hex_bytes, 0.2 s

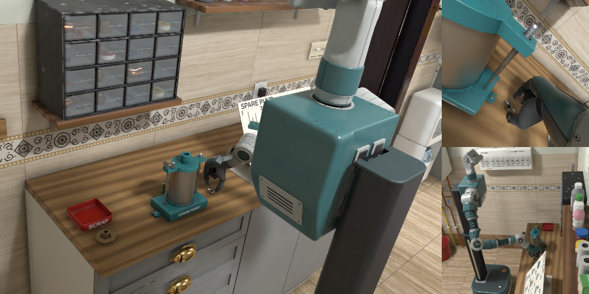R 101 836 1294, 0 100 2, -68 -1 73, 20, tips 15 22 124, 15 71 126, 7 44 74, -10 40 66, -21 40 59. Base. Camera 1721, 7 47 88, 99 -15 0

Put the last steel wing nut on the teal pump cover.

8007FD83C800800800C97800800800800800800800800800800800800800800800800800800
